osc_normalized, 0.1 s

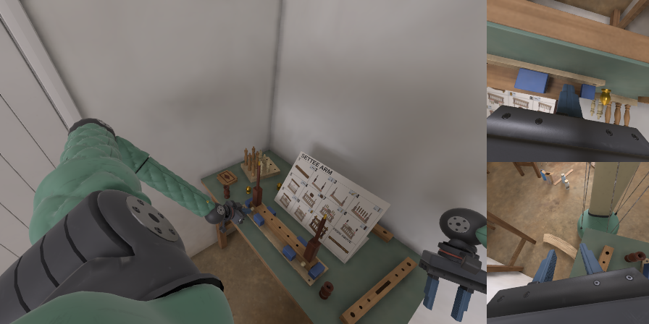R 590 -131 248, -62 -26 -74, -39 92 0, 46. L 557 522 36, 83 -10 -54, 12 99 0, 0. Base. Camera 119 69 834, 53 59 -62, 74 -67 0

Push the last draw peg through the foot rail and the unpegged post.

[0.000, 0.000, 0.000, 0.000, 0.000, 0.000, 0.17, -0.040, 0.019, 0.019, 0.000, 0.000, 0.000, 0.99, 0.000, 0.000, 0.000]
